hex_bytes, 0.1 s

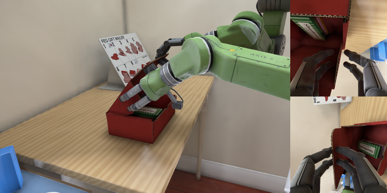R 52 134 689, -86 37 36, 34 93 -15, 0, tips 18 -15 144, 18 -1 143, -18 -1 143, -18 -15 144. L -48 226 584, -67 58 47, -49 13 -86, 25, tips 18 21 146, 18 -20 146, -18 -21 147, -18 21 146. Base. Camera 357, -1 35 94, 100 3 0

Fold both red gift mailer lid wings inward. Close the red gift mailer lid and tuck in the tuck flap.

800800800800800800FFF8008008008008008008008008008008008007FE7FF7FB800800800CA380081A8008007E67F88007DF80780081B801800800800
